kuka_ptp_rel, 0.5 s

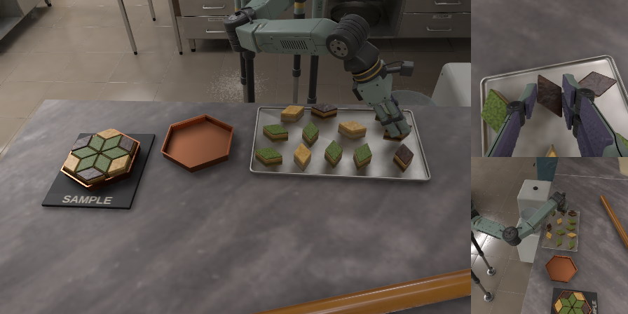R joints 41 90 -71 78 -79 76 -26, 882 89 922, 27 51 -81, 89 -46 1, 33. Torso joints 579. Camera 1503 -343 1541, -69 5 -72, 15 99 -7

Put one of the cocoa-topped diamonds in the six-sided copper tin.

PTP_REL {A1 11.56, A2 2.58, A3 2.55, A4 6.13, A5 -1.26, A6 0.59, A7 10.60}
GRIP(29.8)
